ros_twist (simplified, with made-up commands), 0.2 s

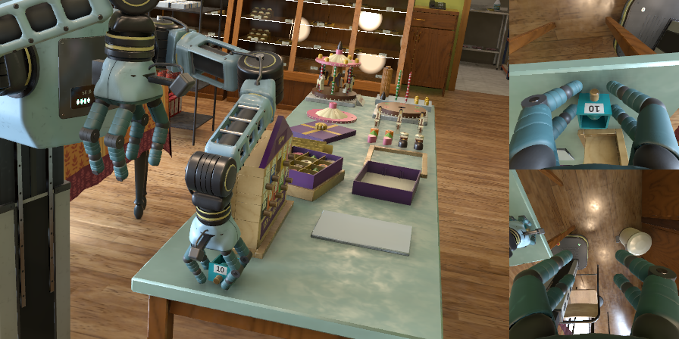R 423 -282 314, 0 0 -100, 6 -100 0, 54, tips 19 -35 131, 19 35 131, -19 35 131, -19 -36 131. L 407 -1 25, -5 28 -96, -99 -17 0, 29, tips 19 23 130, 19 -23 130, -19 -29 131, -19 29 131. Base. Camera 940 -907 582, -44 84 -32, 87 49 9

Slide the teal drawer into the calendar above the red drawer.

right_twist: {linear: {x: 0.000, y: 0.000, z: 0.000}, angular: {x: 0.00, y: 0.00, z: 0.00}}
right_gripper: {position: 0.054}
right_thumb: {thumb_x: 0.000, thumb_y: 0.000, thumb_z: 0.000}
right_index: {index_x: 0.000, index_y: 0.000, index_z: 0.000}
right_middle: {middle_x: 0.000, middle_y: 0.000, middle_z: 0.000}
right_ring: {ring_x: 0.000, ring_y: 0.000, ring_z: 0.000}
left_twist: {linear: {x: -0.001, y: -0.002, z: 0.001}, angular: {x: 0.01, y: 0.01, z: 0.00}}
left_gripper: {position: 0.000}
left_thumb: {thumb_x: 0.000, thumb_y: -0.056, thumb_z: -0.025}
left_index: {index_x: 0.000, index_y: 0.083, index_z: -0.045}
left_middle: {middle_x: 0.000, middle_y: 0.088, middle_z: -0.046}
left_ring: {ring_x: 0.000, ring_y: -0.088, ring_z: -0.046}
cmd_vel: {linear: {x: 0.000, y: 0.000}, angular: {z: 0.00}}
